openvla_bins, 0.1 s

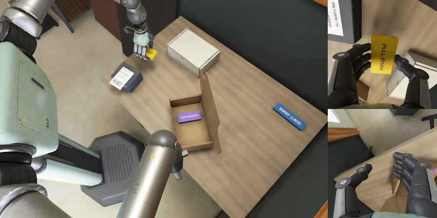R 39 214 809, 11 40 91, -34 -85 41, 45, tips 0 -32 144, 23 31 147, 0 31 147, -23 30 147. L -83 -288 1043, 10 40 91, 50 -81 30, 45, tips 0 32 145, 23 -30 147, 0 -30 147, -23 -31 146. Base. Camera 967, -11 -40 -91

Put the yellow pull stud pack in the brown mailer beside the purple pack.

128 128 128 128 128 128 91 128 128 128 128 128 128 128 128 128 128 128 128 128 128 128 126 119 108 61 128 128 128 128 128 128 128 128 128 128 128 128 128 128 128
